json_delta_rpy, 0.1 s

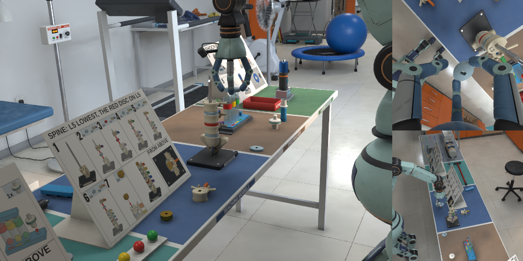R 432 -22 257, 0 0 -100, 36 -93 -1, 46, tips 0 -28 145, 29 14 146, -29 14 146. Base. Camera -124 1202 590, 46 -83 -32, -88 -47 -5

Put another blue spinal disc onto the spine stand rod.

{"arm": {"position": {"x": 8.8, "y": -7.5, "z": 20.5}, "rotation": {"roll": -0.2, "pitch": -0.1, "yaw": -5.3}, "grip": 0.22}}
